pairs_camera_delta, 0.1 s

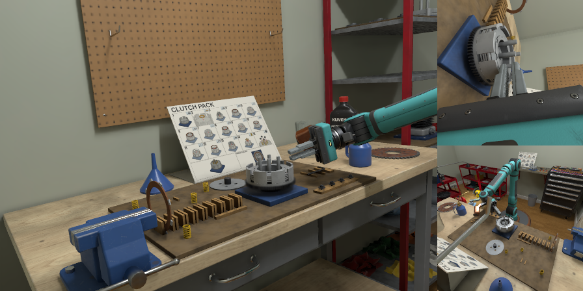R 216 25 1056, -93 33 -17, -29 -93 -23, 8. Camera 361, -8 -98 -19

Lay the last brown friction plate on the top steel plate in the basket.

position x=+10 y=-12 z=+1 rotation rx=+0.0 ry=+0.0 rz=+0.0 grip=+1
